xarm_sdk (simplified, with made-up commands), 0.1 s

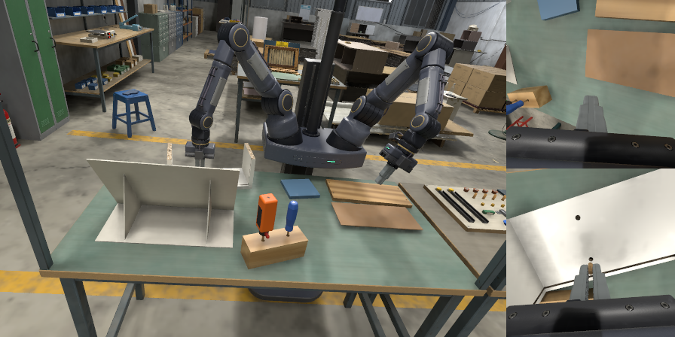R 275 -500 67, 0 0 -100, -2 100 0, 6. L 447 144 196, 9 -41 -91, 0 91 -41, 0. Base. Camera 1298 -367 682, -87 7 -49, 2 99 11
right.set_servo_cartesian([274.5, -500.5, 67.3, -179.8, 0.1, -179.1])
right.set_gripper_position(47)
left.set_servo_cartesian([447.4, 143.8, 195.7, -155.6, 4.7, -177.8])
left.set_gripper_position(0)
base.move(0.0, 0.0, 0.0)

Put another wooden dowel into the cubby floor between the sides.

right.set_servo_cartesian([274.5, -500.2, 53.4, -179.8, 0.1, -179.6])
right.set_gripper_position(1)
left.set_servo_cartesian([447.7, 143.7, 195.5, -155.6, 4.7, -177.8])
